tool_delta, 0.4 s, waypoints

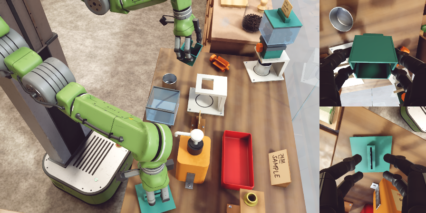R -20 746 290, 0 100 0, -28 0 96, 38, tips 18 -27 147, 18 27 146, -18 27 146, -18 -27 146. L 108 670 778, 23 97 -4, 42 -6 91, 60, tips 18 38 147, 18 -38 147, -18 -38 147, -18 38 147. Base. Camera 817, 0 79 61, 100 0 0

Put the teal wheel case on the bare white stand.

R500500500500500501501i500500500m500500500r500500500 L474464475518497550485t500486498i500520496m500520496r500479496 B500500500
